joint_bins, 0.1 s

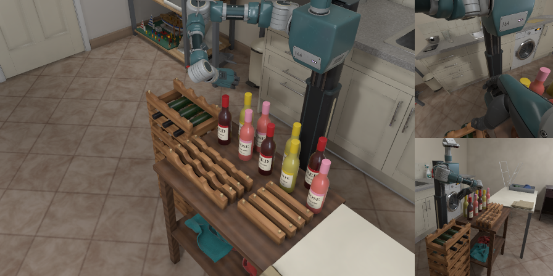R joints 95 47 -111 103 129 -110 -71, 331 -225 255, -39 -58 -71, -81 59 -4, 74, tips 15 2 125, 21 91 125, 4 91 125, -12 92 121, -28 93 108. Torso joints 731. Base. Camera 1256 784 1146, -48 -57 -67, -76 65 -1

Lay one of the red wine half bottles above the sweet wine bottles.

129 123 129 118 139 128 138 195 128 128 128 128 128 128 128 128 128 128 128 128 128 128 128 129 128 128 128
